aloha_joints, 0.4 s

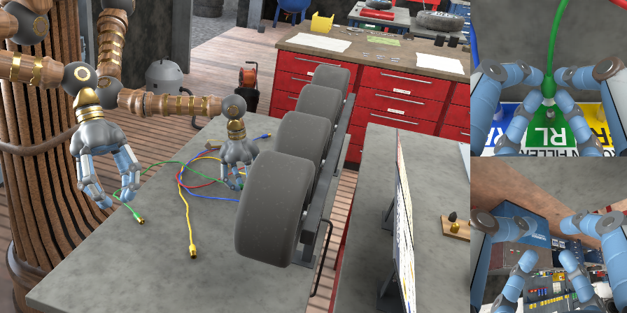R joints 94 99 -101 135 49 -68 49, 572 -558 259, 52 -34 -78, 85 16 50, 49, tips 0 -34 179, 33 -1 179, 0 34 179, -34 0 179. L joints -69 61 83 88 -56 -83 -61, 730 -36 43, 22 0 -98, -69 70 -16, 25, tips 0 23 175, 22 -1 174, 1 -22 175, -22 1 175. Torso joints 323. Base. Camera 1043 -1259 829, -24 85 -47, 94 33 10
[-1.210, 1.056, 1.452, 1.542, -0.986, -1.443, -1.057, 0.13, 0.000, 0.023, 0.175, 0.022, -0.001, 0.174, 0.001, -0.022, 0.175, -0.022, 0.001, 0.175, 1.644, 1.730, -1.759, 2.359, 0.851, -1.195, 0.859, 0.25, 0.000, -0.034, 0.179, 0.033, -0.001, 0.179, 0.000, 0.034, 0.179, -0.034, 0.000, 0.179, 0.323, 0.000, 0.000, 0.000]

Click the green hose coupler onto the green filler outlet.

[-1.182, 1.061, 1.440, 1.508, -0.990, -1.435, -1.046, 0.05, 0.000, 0.013, 0.170, 0.005, 0.001, 0.165, -0.004, -0.003, 0.164, -0.003, -0.006, 0.164, 1.643, 1.730, -1.760, 2.359, 0.851, -1.196, 0.859, 0.25, 0.000, -0.034, 0.178, 0.034, 0.000, 0.178, -0.001, 0.035, 0.179, -0.034, 0.000, 0.179, 0.323, 0.000, 0.000, 0.000]
